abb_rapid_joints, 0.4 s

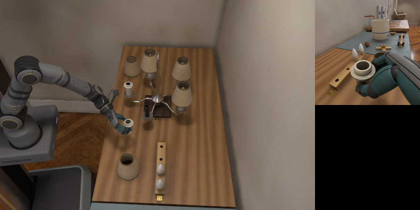R joints 0 24 15 120 88 -55 17, 537 -35 137, 75 -7 -66, -9 -100 0, 23, tips 13 20 104, 18 55 105, 3 56 105. Torso joints 494. Base. Camera 563 -802 1165, 9 65 -76, 99 -13 1
MoveAbsJ [-0.1,24.4,14.9,119.7,88.0,-54.6,17.3], vmax, fine, tool0;
g_MoveTo 23.1;
Set_thumb [13.0,19.7,104.2];
Set_index [18.2,54.9,105.4];
Set_middle [3.4,55.9,105.1];
Set_torso [494.4];
Set_base [0.0,0.0,0.0];

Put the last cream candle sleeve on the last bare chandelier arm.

MoveAbsJ [1.0,18.1,17.7,109.4,95.8,-48.0,-5.3], vmax, fine, tool0;
g_MoveTo 8.3;
Set_thumb [14.6,35.8,99.9];
Set_index [17.5,44.1,102.2];
Set_middle [3.6,50.7,103.3];
Set_base [-0.1,-0.1,0.0];
